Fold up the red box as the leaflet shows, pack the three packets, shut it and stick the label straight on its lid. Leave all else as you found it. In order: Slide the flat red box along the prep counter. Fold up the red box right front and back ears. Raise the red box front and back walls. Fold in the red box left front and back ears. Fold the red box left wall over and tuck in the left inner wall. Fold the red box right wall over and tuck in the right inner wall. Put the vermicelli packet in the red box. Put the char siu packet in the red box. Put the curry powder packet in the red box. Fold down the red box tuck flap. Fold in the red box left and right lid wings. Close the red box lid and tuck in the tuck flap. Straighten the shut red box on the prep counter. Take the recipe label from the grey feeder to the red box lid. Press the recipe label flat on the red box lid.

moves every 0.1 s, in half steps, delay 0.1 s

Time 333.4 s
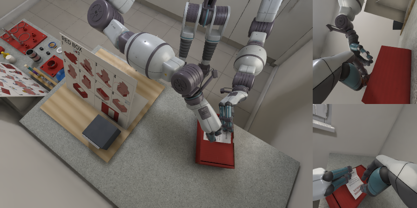C568 R554658287527596490530482406012t521542653i530574655m506574655e447618396 L576663289493529404570570516000t521451653i530435654m505434654e655675443

hold
R510510500 L499500502500496500500
R518522498500498500500 L498498503500492500500
R521532498 L497500505500490500500
R515528496 L498498503499490502500
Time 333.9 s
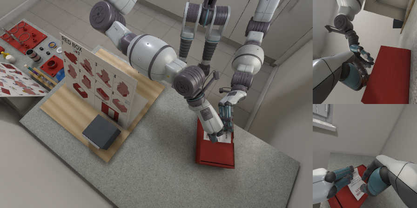C568 R557661287527596491531482407012t521542653i530574655m506574655e450620395 L576663290497529404569570519000t521451653i530435654m505434654e649676446

R510518500
R503508500 L499500502500498500500
hold
hold
hold
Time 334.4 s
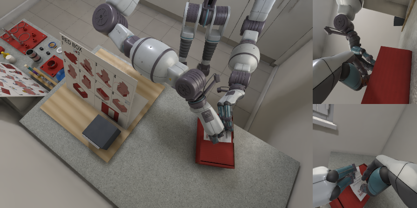C568 R559664287527596490531482407012t521542653i530574655m506574655e451621395 L576663290499529404568570521000t521451653i530435654m505434654e645677448

hold
R499506502
R499512502
R497518500501500498500e499500502
R498516499
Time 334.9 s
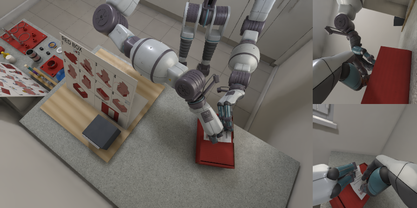C568 R558666287528596491531482407012t521542653i530574655m506574655e451622395 L576663290499529404568570521000t521451653i530435654m505434654e645677448

R498516499
R502520501
hold
Rt500498501
hold
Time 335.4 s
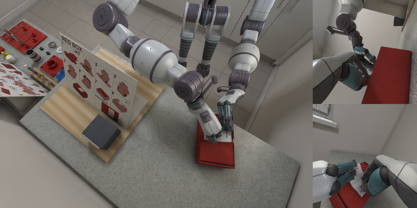C568 R558667287528596491531482407009t521545652i530574655m506574655e451622396 L576663290499529404568570521000t521451653i530435654m505435654e645677448

Rt500496502
Rt500495502 Lt499496499
Rt500494502 Lt500499500i500501500m500501500
Lt500501500i500499500m500499500
Rt500493502 L501498496
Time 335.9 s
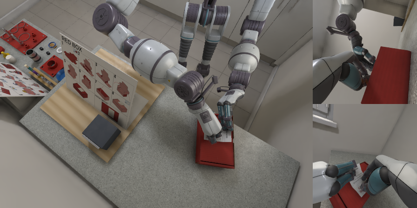C568 R558667287528596491531482407009t522545653i530574655m506574655e451622395 L576663290499529404568570521000t520453653i530434655m505434654e645677448

Lt500501500i500498500m500499500
Rt500492502 Lt500501500m500498500
R501518498t500492501 Lt500503500i500497500m500496500
Rt500491501 Lt500508500i500493500m500492500
Lt501509500i500493500
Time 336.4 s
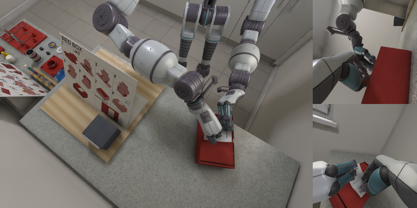C568 R558667287528596491531482407010t522544653i530574655m506574655e451622395 L576663290499529404568570521006t520456653i530430654m505429654e645677448

Rt499491502 Lt501508500
Rt499491502 Lt501506500
hold
Lt500501500
Rt498490503
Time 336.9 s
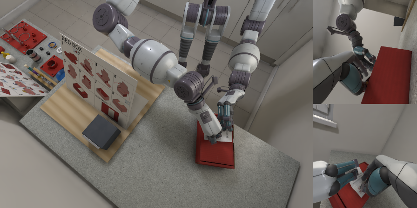C568 R558667287528596491531482407010t522543652i530574655m506574655e451622395 L576663290499529404568570520019t522464653i530425654m505425654e645677448

Lt499499500
L501500498
Rt498490502 L507500497t499498501
Rt498489502 L515498496t499498501
L520496497
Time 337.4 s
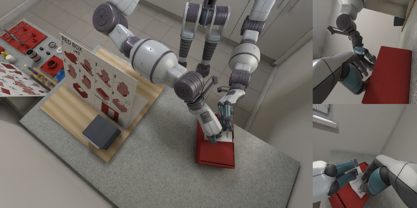C568 R558667287528596491531482407010t522543653i530574655m506574655e451622395 L577663290499529404568570521015t524461653i530425654m505425654e646677448

L522494496t496500500
L527496500500504500500t499499500
L530496502t500501499i500498500m501498500
Rt498489502 L538492505500506500500t500504500i500494500m501494500
L546486511500508500500t500508500i500491500m500491500
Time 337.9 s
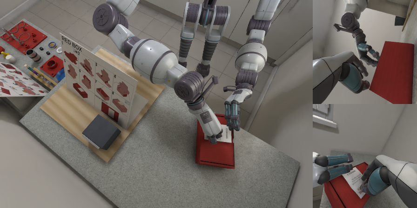C568 R558667287528596491531482407011t522542653i530574655m506574655e451622395 L585661291497529404569570519019t521462653i530423654m506423654e657675448

L564474523500514500500t500510500i500489500m500489500
Rt497488502 L578464535500520500500t500511500i500489500m500489500
L586458541500522500500t500510500i500491500m500490500
L581460538500520500500i500494500m500494500
L550476523500514500500
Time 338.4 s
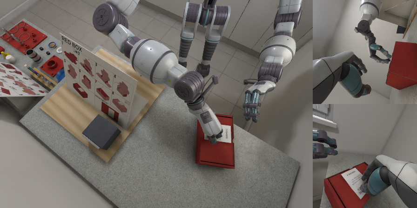C568 R558667287528596491531482407012t521542653i530574655m506574655e451622395 L603652300482529406571570508049t521476653i530408654m506407654e694658447

L517490507
hold
hold
hold
hold
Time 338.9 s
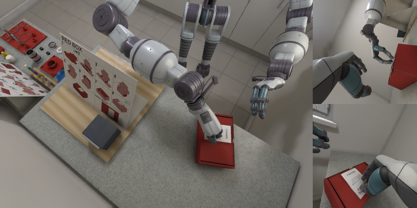C568 R558667287528596491531482407011t522542653i530574655m506574655e451622395 L605650301479528406571570506050t521477653i530407654m506407654e699655447

Rt497488502 L502504497
L502504497
hold
Rt497488502
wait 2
R506512509 L500502497
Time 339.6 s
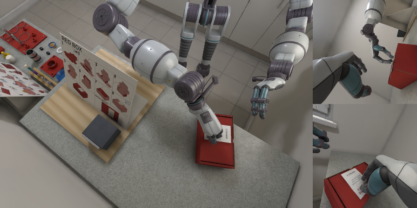C568 R558667287528596491531482407012t521542653i530574655m506574655e451622395 L606651301479528406571570506050t521477653i530407654m506407654e699655447

R514508515
R526506518
R534508514
R540510509t502491502
R544510504t503494502
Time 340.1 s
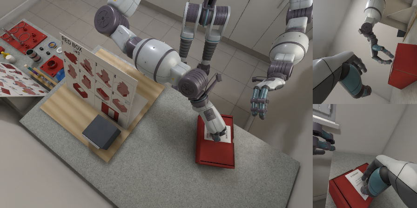C568 R563666289528596491531482407017t517536654i530574655m506574655e454624394 L606651301479528406571570505050t521477653i530407654m506407654e699655447

R546512498t504497501
R542512496t505500500
R542512496t506502500e530510482
R543510494t505503500
R543508494t504503500
